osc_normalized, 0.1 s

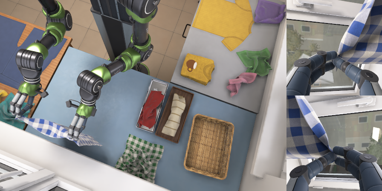R 569 -129 497, 99 0 -12, 12 0 99, 0, tips 0 -6 143, 12 6 144, -12 7 144. L 569 129 500, 99 0 -12, -12 0 -99, 0, tips 0 6 142, 12 -3 144, -12 -5 144. Base. Camera 485 386 1268, -22 -7 -97, -35 94 1

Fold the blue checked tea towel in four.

[0.000, 0.000, 0.000, 0.000, 0.000, 0.000, 1.00, 0.000, 0.000, 0.000, 0.000, 0.000, 0.000, 0.000, 0.000, 0.000, 0.000, 0.000, 0.000, 0.000, 0.000, 0.000, 1.00, 0.000, 0.000, 0.000, 0.000, 0.000, 0.000, 0.000, 0.000, 0.000, 0.000, 0.000, 0.000]
